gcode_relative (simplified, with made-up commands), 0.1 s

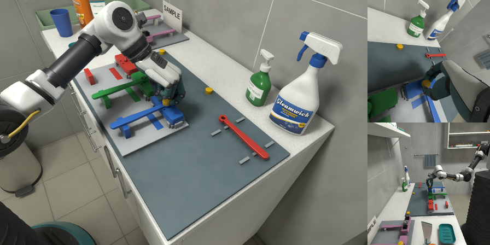R 573 -292 84, 0 1 -100, 38 -92 0, 18, tips 14 30 124, 24 62 125, 6 64 125, -10 42 57, -22 41 52. Base. Camera 189 -593 485, 59 37 -71, 57 -82 4

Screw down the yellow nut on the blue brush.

G91 G1 X0.4 Y-0.2 Z0.0 A0.0 B0.0 C0.0 S25.4
M100 (thumb) -0.2 -2.7 0.2
M100 (index) -0.8 2.6 0.0
M100 (middle) 0.0 2.6 0.0
